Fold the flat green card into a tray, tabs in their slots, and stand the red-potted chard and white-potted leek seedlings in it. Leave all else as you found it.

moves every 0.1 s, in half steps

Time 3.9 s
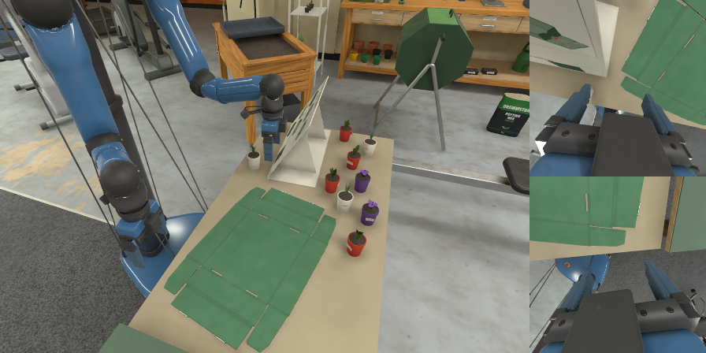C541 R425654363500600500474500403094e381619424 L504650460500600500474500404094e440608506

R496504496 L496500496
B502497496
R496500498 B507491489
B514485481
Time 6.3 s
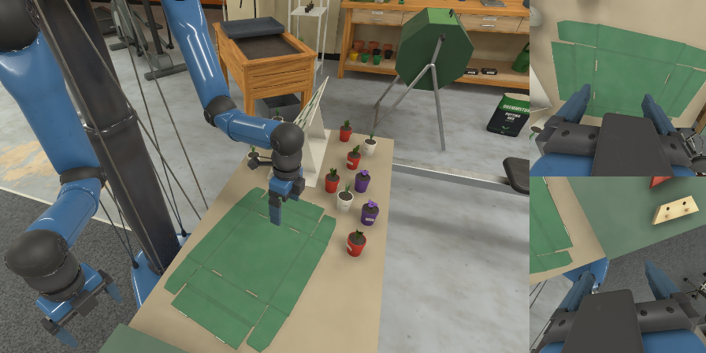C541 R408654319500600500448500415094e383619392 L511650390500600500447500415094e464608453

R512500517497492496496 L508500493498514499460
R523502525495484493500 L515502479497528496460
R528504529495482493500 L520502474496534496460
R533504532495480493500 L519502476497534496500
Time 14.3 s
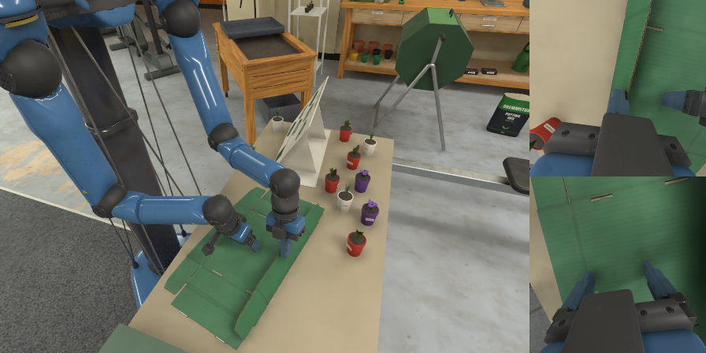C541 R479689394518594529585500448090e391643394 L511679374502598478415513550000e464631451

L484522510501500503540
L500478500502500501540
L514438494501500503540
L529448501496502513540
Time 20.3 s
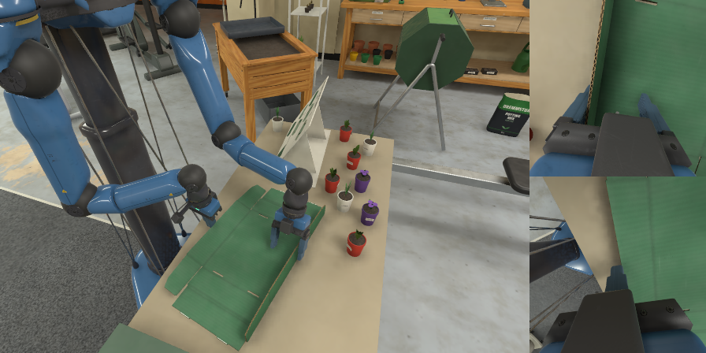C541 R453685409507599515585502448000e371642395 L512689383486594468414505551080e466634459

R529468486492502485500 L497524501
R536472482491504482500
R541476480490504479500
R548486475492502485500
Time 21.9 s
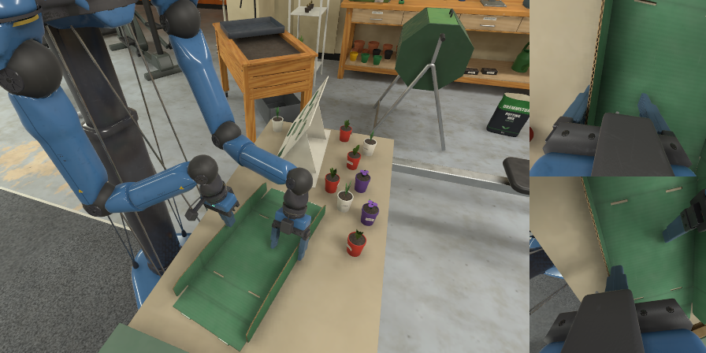C541 R470673399520598508583488446000e384643396 L513689383486594468414505551080e466634459

hold
R501504498500500500500
R500504500
hold
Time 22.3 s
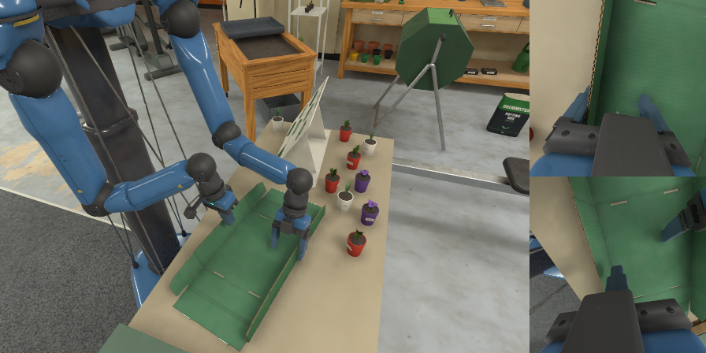C541 R470671399521597507583486446000e383643396 L513689383486594468414505551080e466634459

hold
R468502471496500500500
R432500444491500500500
R417498434490500502500
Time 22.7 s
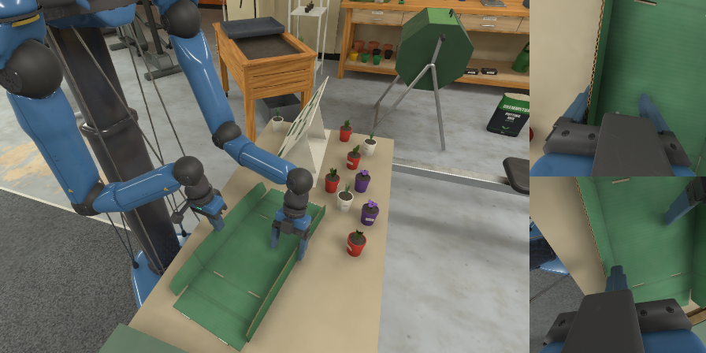C541 R460671392521598503583484447000e376643397 L513689383486594468414505551080e466634459

R415498433490500502500
R417500434490500502500
R419500435488500501500
R420500436488500501500
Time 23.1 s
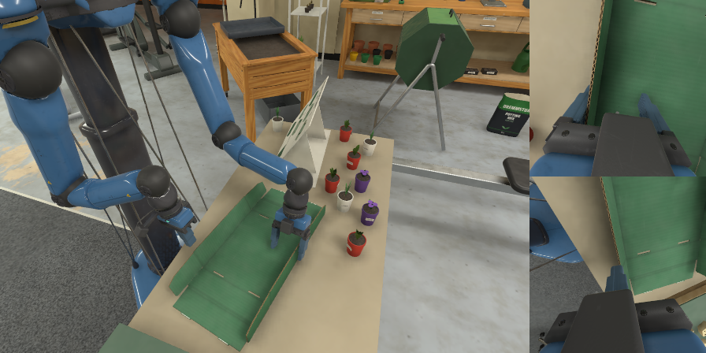C541 R442670377521598496583480448000e360640403 L513689383486594468414505551080e466634459

R427510441488500501500
R454548466490500502500
R488580487490500502500
R521566463
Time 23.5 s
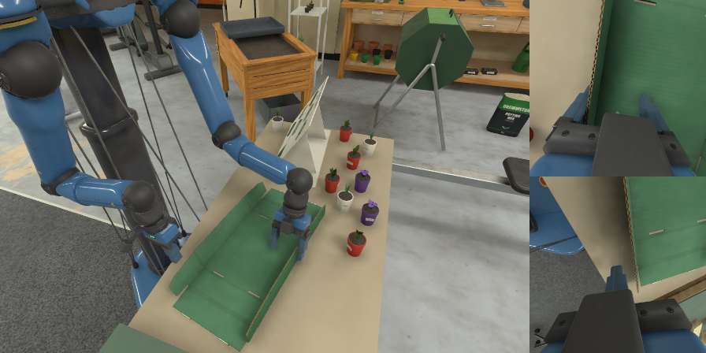C541 R434681371520598489584478450000e351637410 L513689383486594468414505551080e466634459

R543530432497504501500
R567510433501514498500
R585504455504522497500
R595502489505526498500
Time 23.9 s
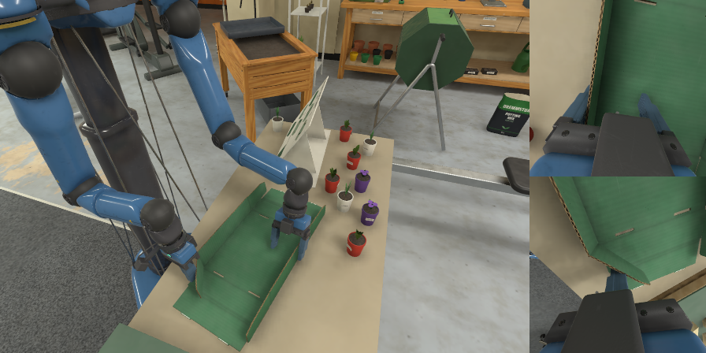C541 R450682359520597488577477440000e367642404 L513689383486594468414505551080e466634459

R594500522505526498500
R577502556504526497500
R556502572504524496500
R530500548504516497500
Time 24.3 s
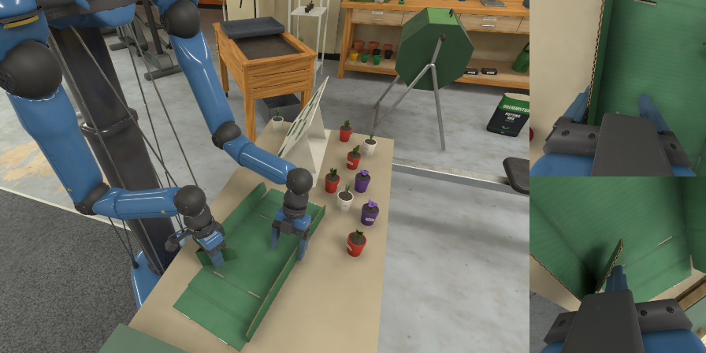C541 R464682371519597488564478426000e377643397 L513689383486594468414505551080e466634459

R509492513
R498458490500498500500
R501430476500496500500
R520442456503504499500
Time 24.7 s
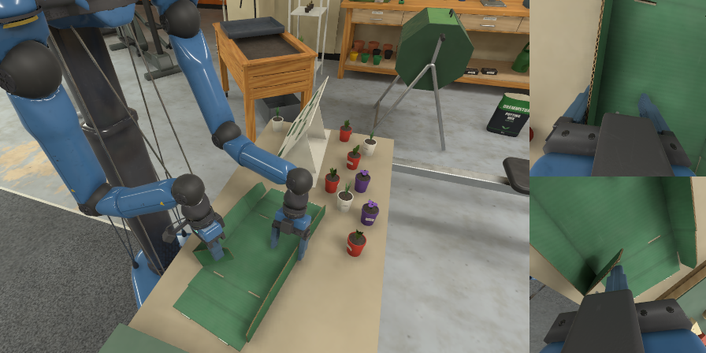C541 R465671368520597488563478426000e381643396 L513689383486594468414505551080e466634459

R540472442504514500500
R556494432505520498500
R565506427504524497500
R567510424504526497500
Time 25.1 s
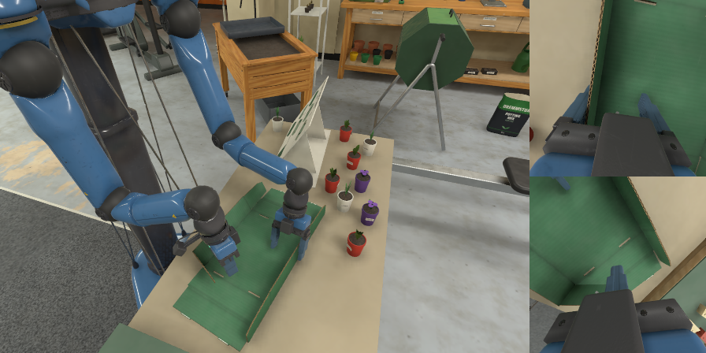C541 R477669353519597488551480416000e396642390 L513689383486594468414505551080e466634459

R567510424504526497500
R567508424504526496500
R567508424504528496500
R567510424504528496500
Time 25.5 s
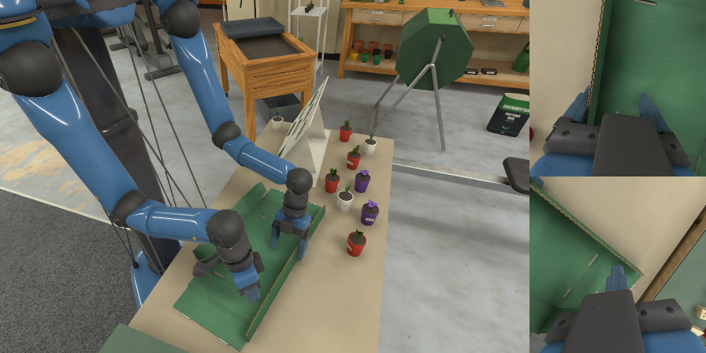C541 R492671336519597488532483407000e411637381 L513689383486594468414505551080e466634459

R564516429504526497500
R548544453505526498500
R523570480504526496500
R477556506502518496500
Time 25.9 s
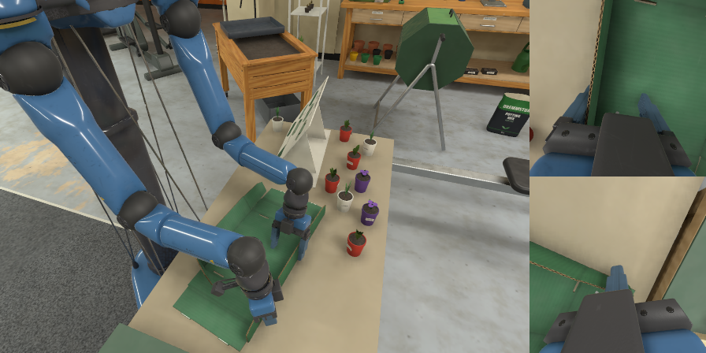C541 R499680328519597488513486402000e420632374 L513689383486594468414505551080e466634459

R437528527501510498500
R432512547503510499500
R444508564503512499500
R468508578503514499500
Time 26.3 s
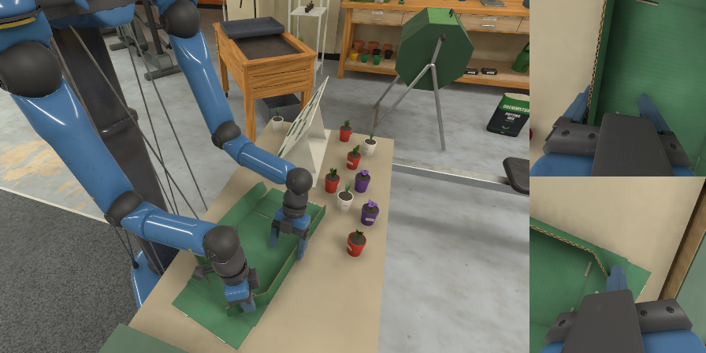C541 R486681339520597487504486401000e407638382 L512689383486594469414504551080e466634459

R491512589504516500500
R522514587505516498500
R549512576505514498500
R571508555504514500500
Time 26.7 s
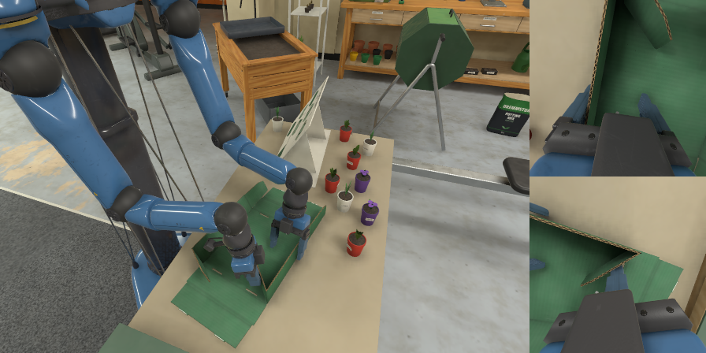C541 R492682356520597488492489401000e405640388 L512689383486594469414504552080e466634459

R577504534504512500500
R551500514
R517492502
R496458498
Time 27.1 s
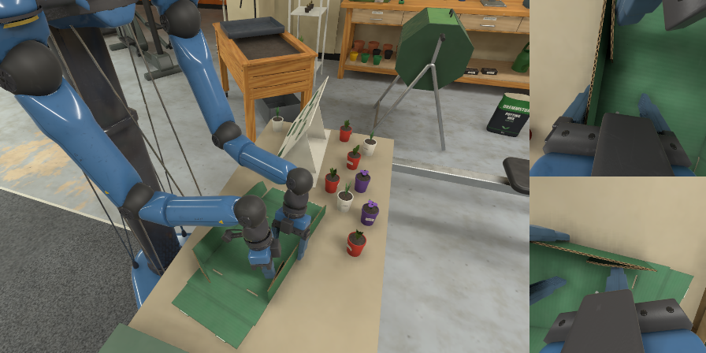C541 R500680359519598488488490401000e413637387 L512689383485594469414504551081e466634459

R479430494
R447450485502504501500
R419486473504512502500
R406504469504518500500
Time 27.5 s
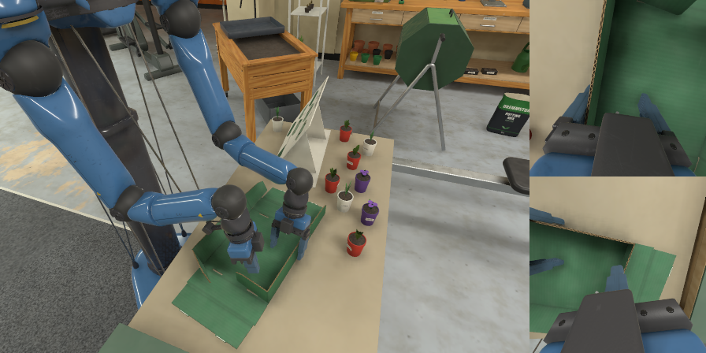C541 R487670355519598489482492402000e407639387 L512689383485594469414504551080e466634459

R404506468504520500500
R406506469504520500500
R409508468504520502500
R417516461504518502500
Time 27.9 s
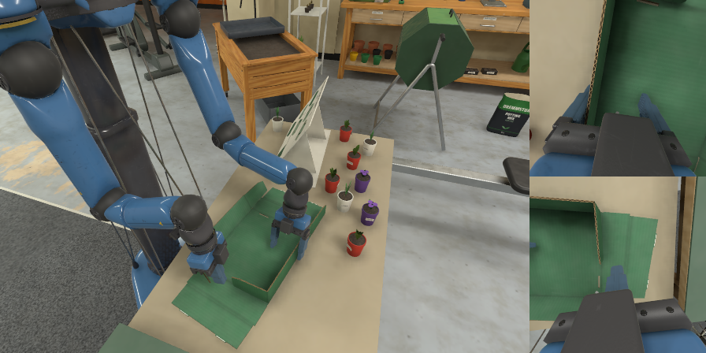C541 R468671350518598489469495405000e392642391 L512689383485594469414504551080e466634459

R429528449505518503500
R444540437505520503500
R456548427504520500500
R459554426504518500500
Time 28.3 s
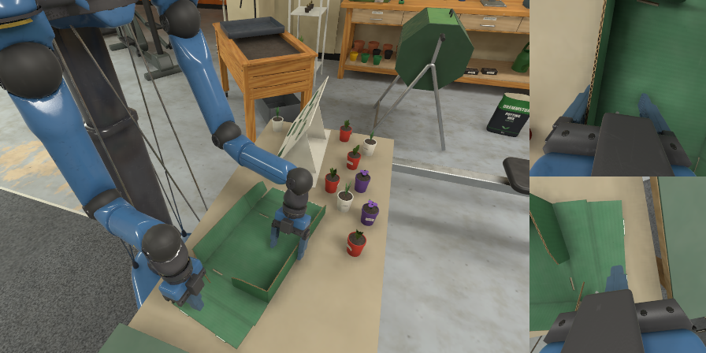C541 R454679335516598491454499411000e387643392 L512689383485594469414504551080e466634459

R463552430504518502500
R478532455
hold
R502504496
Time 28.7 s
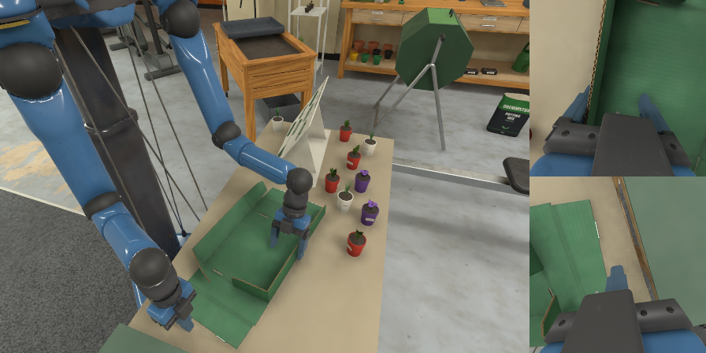C541 R449684327515599491449500414000e388643390 L512689383486594469414504551080e466634459

hold
R502508501500502500500
R499522511
R497536519500504500500
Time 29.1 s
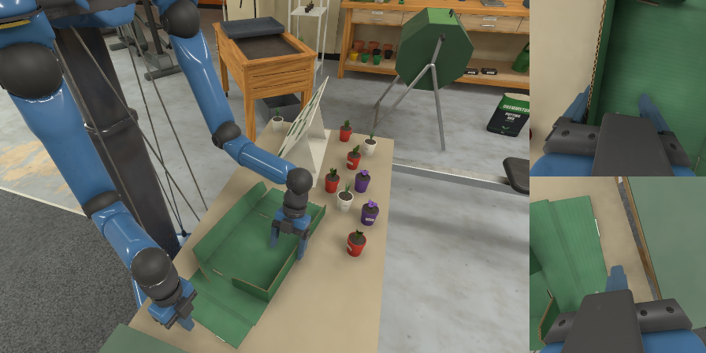C541 R449687329515598491448500415000e387643391 L512689383486594469414504551080e466634459

R500534518
R505526512
R509514509
R510506512
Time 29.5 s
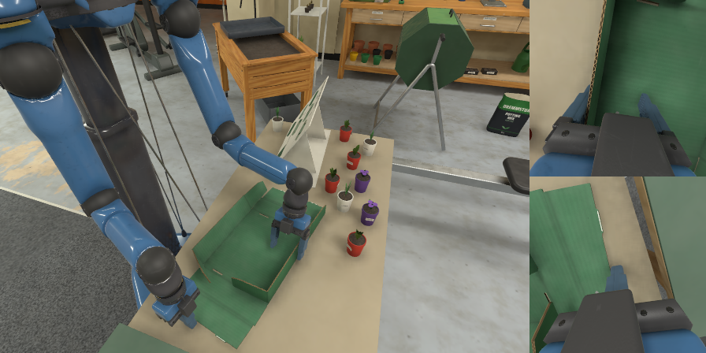C541 R449690332515598490447499415000e385643393 L512689383486594469414504551080e466634459

R510504512
R508494506
R510466512
R515440519
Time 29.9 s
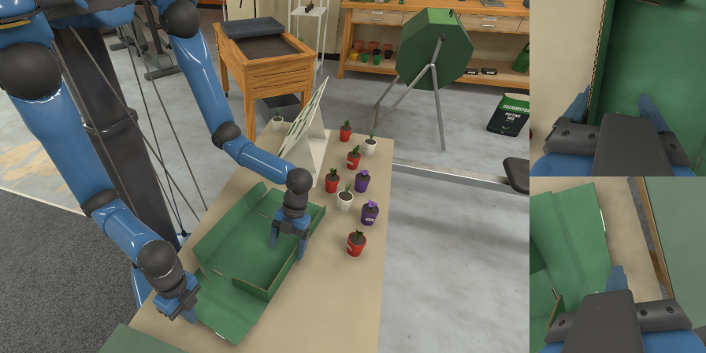C541 R450685333514598490447499415000e385643393 L512689383486594469414504552080e466634459

R522436529500500496500
R524452532497500492500
R508500506502500496500
R490548475505500503500
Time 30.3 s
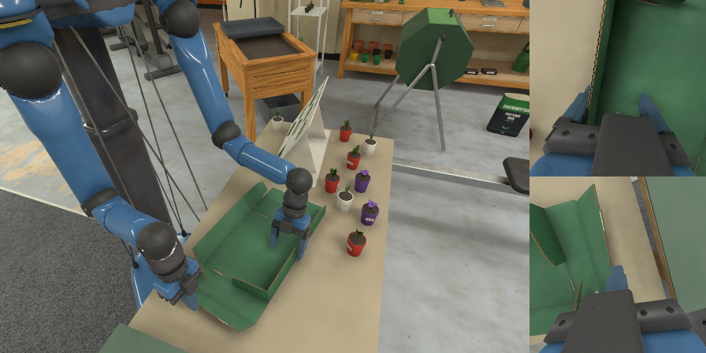C541 R452677337516598488447499415000e385643394 L512689383486594469414504552080e466634459

R485572468505500503500
R491570478
R502544496502500501500
R511510514
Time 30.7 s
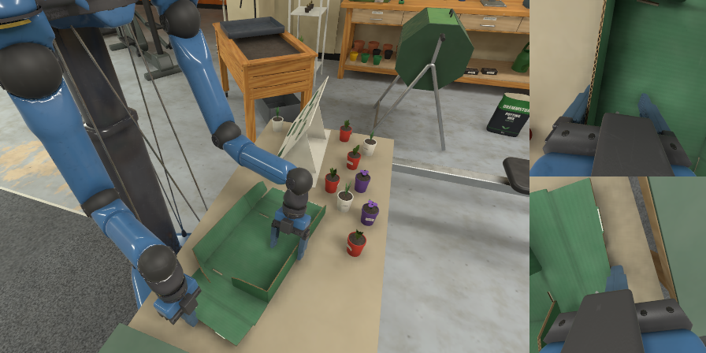C541 R450690333515598491447500415000e385643393 L512689383486594469414504552080e466634459

R518472522
R522444531502500496500
R530430542505498489500
R535430551507496481540
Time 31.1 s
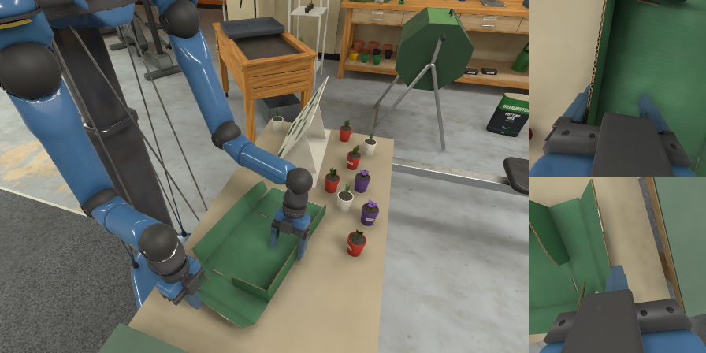C541 R454676340519598492448503415000e385643393 L512689383486594469414504552081e466634459

R540440558509496478540
R539454560512496479540
R526474538509496487540
R509494513504498496540
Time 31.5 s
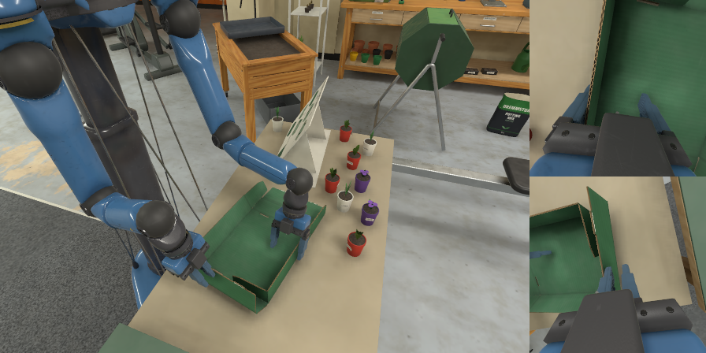C541 R460667349531595497451514414018e383643395 L512689383486594469415504552081e466634459

R503504504503498499540
hold
hold
R503508504
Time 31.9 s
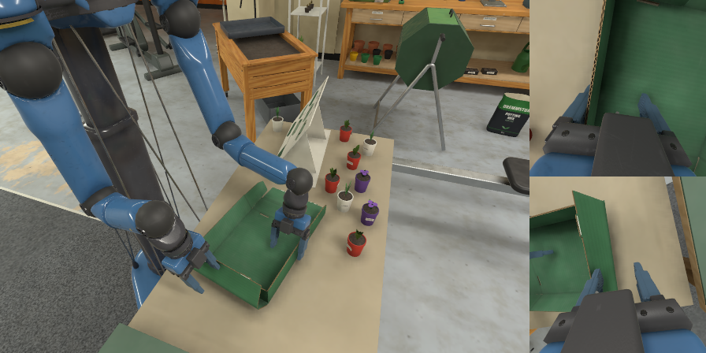C541 R461667349532595498451515414057e383643395 L512689383486594469415504552081e466634459

R519518525508498497500
R534530548516494495500
R537540552517494497500
R530544544513496502500
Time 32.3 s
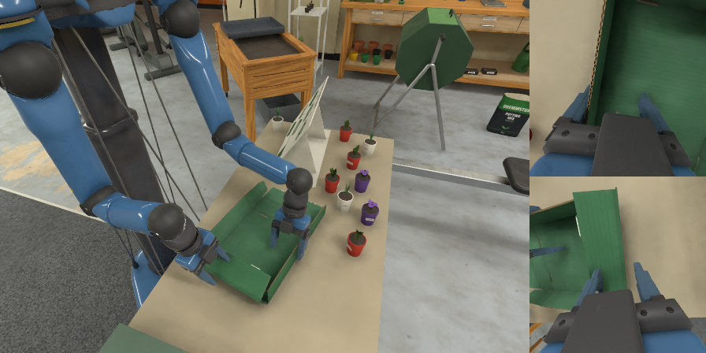C541 R467673359534594508454525415058e383643395 L512689383486594469415504552080e466634459

R516542521509498504500
R503540504506500505500
R499530497
R499522497500500504500
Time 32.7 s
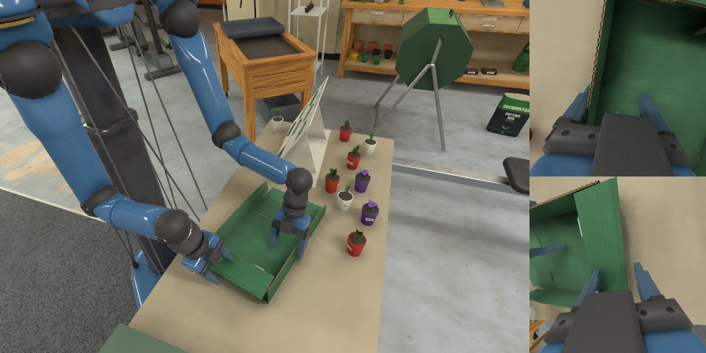C541 R468676361534593513454528416058e384643395 L512689383486594469415504552080e466634459

hold
hold
L499480502
L500436504496498496500
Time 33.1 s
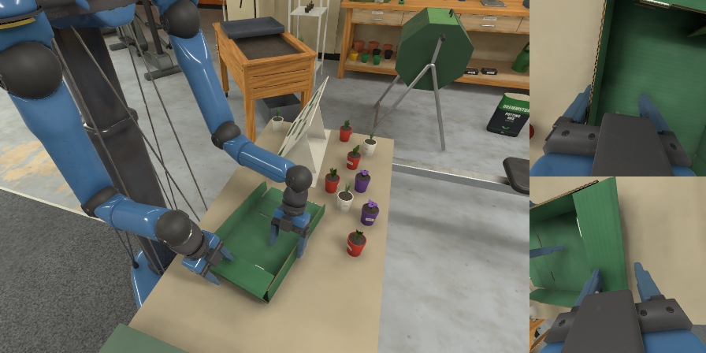C541 R468676361533593514454529416058e384643395 L512685384486594468414505551080e465635460

L502406501
L494412504497498496500
L462448522
L429486543499500497500
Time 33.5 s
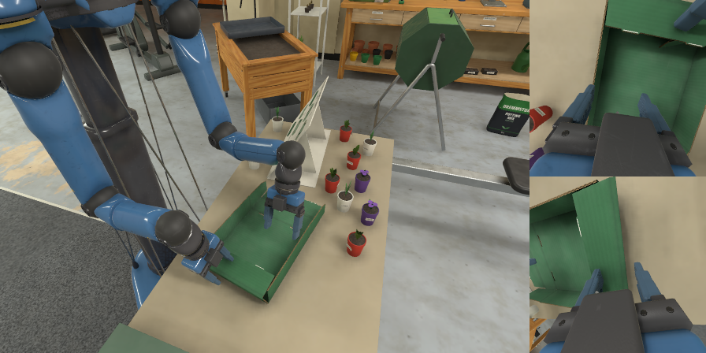C541 R468676361533593514454529416058e384643395 L506669388489594466414508550080e462636463

L413504553
L408506555
L411508554500500500500
L411508554
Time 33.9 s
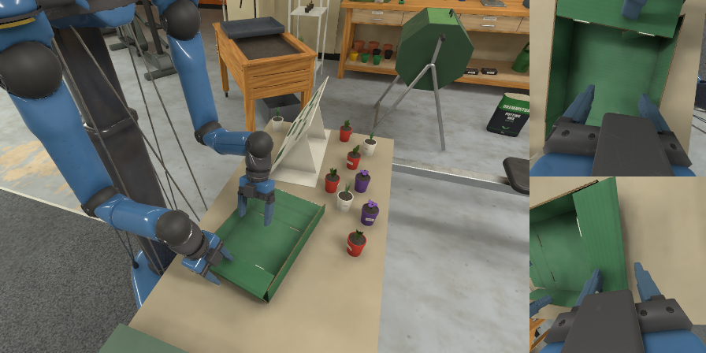C541 R468676361533593514454529416058e384643395 L488670399491593466414510550080e447642478

L411506554500500500500
L419514551
L452552530504502506500
L485588508507506513500
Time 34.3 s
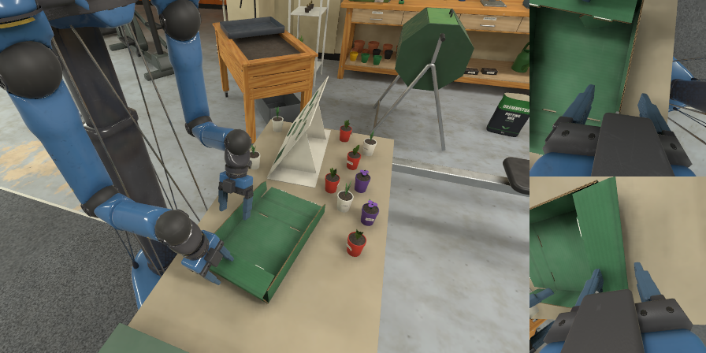C541 R468676361533593514454529416058e384643395 L472677409488594467414507551080e436643492

L502590496507504513500
L510566494
L522530487503502504500
L533502478504504506500
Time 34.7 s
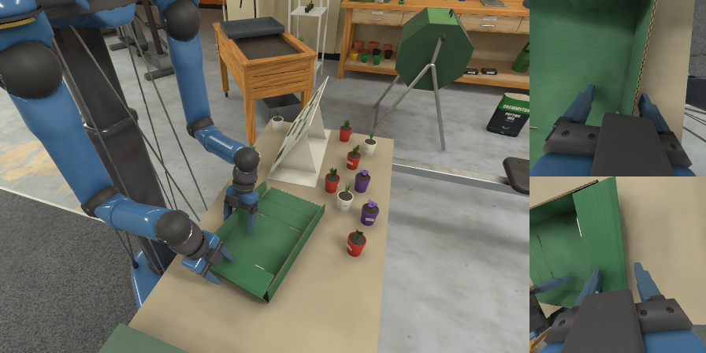C541 R468676361533593514454529416058e384643395 L475687407482594470415501553080e437643490

L530494479504502506500
L520502487504502506500
L510520494504502506500
R499520497 L506532496504502504500
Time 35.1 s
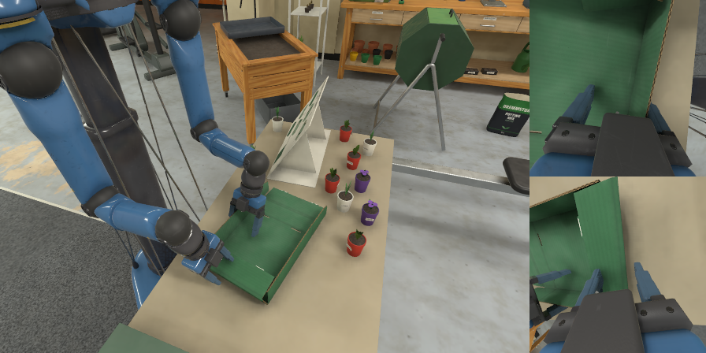C541 R468676361533593514454529416058e384643395 L478688405478594473416496554081e442643483

R505510507495500502500 L504526497
R511502519493500501500
R520502532
R525506535
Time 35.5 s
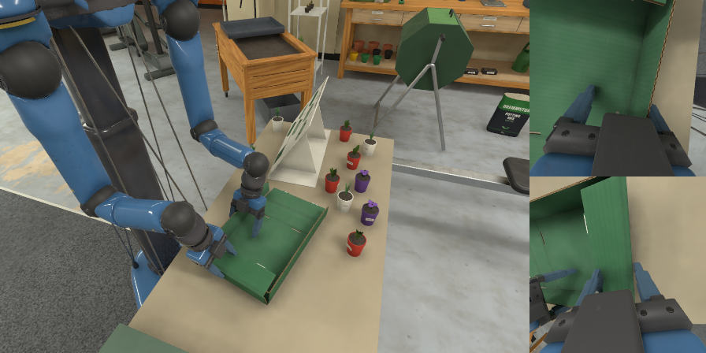C541 R471675366533594511454526415058e384643395 L478689405478594473416496555079e442643483

R515510519496500503500
R504514500494502508500
R497528492488504516500
R497536492482506522500
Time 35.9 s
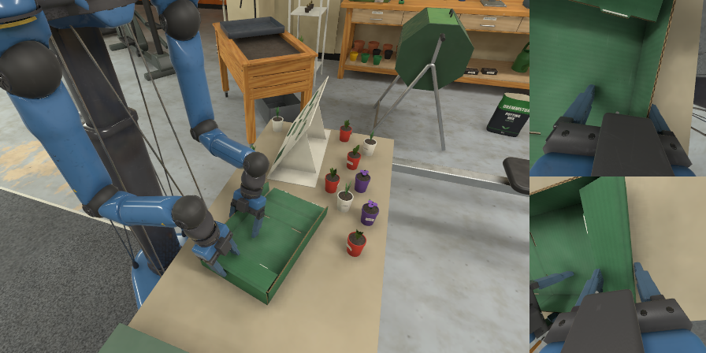C541 R471678367526597503450516415058e385643395 L478689405479594473416496555079e442643483

R498526495487504518500
hold
hold
R496520487489504508500
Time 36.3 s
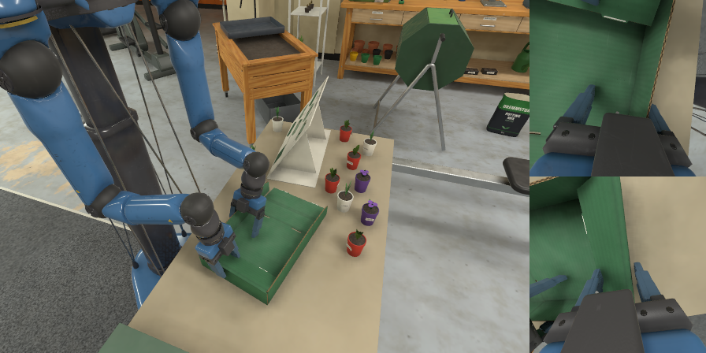C541 R471680367520598498448509415058e387643394 L478689405478594473416496555079e442643483

R488532479482506513492
R488540479488504510500
R493542483496502504500
R496536489
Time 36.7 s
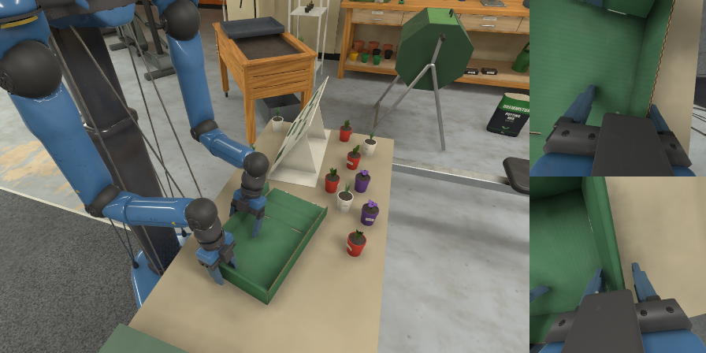C541 R469687363515598491445501416050e386643395 L478689405478594473416496555079e442643483

R499524493
R500514496
hold
hold
R502508496499500502460
